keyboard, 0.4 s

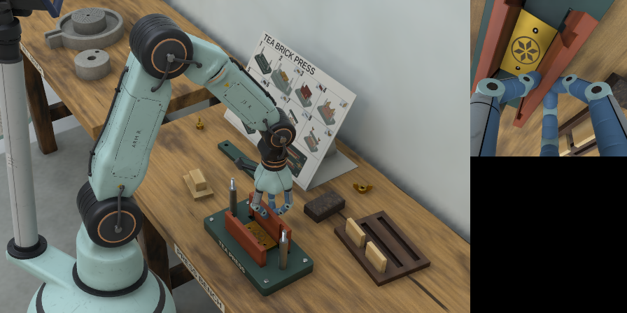R 78 1152 1191, -1 100 -1, 84 2 54, 7, tips 0 -18 147, 6 6 143, -6 6 143. Base. Camera 2060, -1 63 77, 100 1 0

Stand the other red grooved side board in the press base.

> f3 i2 z6 thumb 0 1 -1
